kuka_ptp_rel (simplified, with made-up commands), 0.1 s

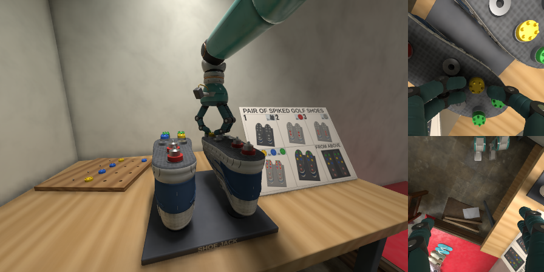R joints 106 60 -48 105 110 -114 -14, 412 -151 347, 0 0 -100, 1 100 0, 126, tips 0 -75 146, 12 74 147, -12 74 147. L joints 122 -7 112 98 82 89 30, 484 347 181, -1 0 -100, -10 99 0, 27, tips 0 23 129, 12 -21 131, -12 -21 131. Torso joints 457. Base. Head 46 11. Camera 171 67 257, 68 70 -19, 72 -70 0

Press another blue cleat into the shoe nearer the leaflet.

L: PTP_REL {A1 0.11, A2 0.03, A3 -0.08, A4 0.00, A5 -0.11, A6 0.10, A7 0.00}
L: GRIP(28.3)
